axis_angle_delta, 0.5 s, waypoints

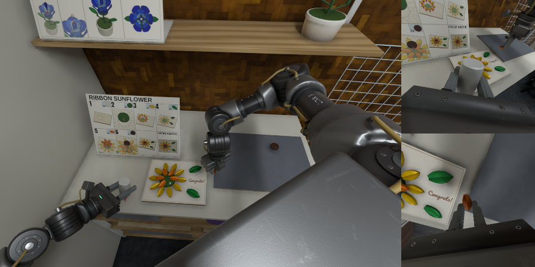R 400 -265 77, 0 0 -100, 2 -100 0, 19. L 481 65 132, 35 -84 -42, -92 -38 0, 36. Base. Head -29 51. Camera 117 -37 775, 54 -31 -78, -49 -87 0

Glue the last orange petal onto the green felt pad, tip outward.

right position: 3.3 12.8 -0.9; rotation: -0.10 -0.11 -0.99 2.5; gripper: 1.0
left position: 0.0 0.0 0.0; gripper: 2.7
base: 0.0 0.0 0.0
head: 0.2 0.0
